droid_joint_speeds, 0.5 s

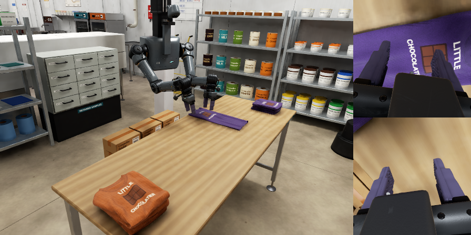R joints 39 -15 -1 74 8 -107 -89, 625 -79 101, 6 24 -97, 100 0 7, 63. L joints 42 -17 8 68 -38 -109 -49, 625 75 100, 7 -12 -99, -100 -1 -7, 64. Torso joints 409. Base. Camera 1921 -970 730, -79 47 -40, 50 86 2

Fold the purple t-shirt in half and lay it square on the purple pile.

[0.00, 0.00, 0.00, 0.00, 0.00, 0.00, 0.00, 0.33, 0.00, 0.00, 0.00, 0.01, 0.00, -0.01, 0.00, 0.32, 0.000, 0.067, -0.141, 0.540]
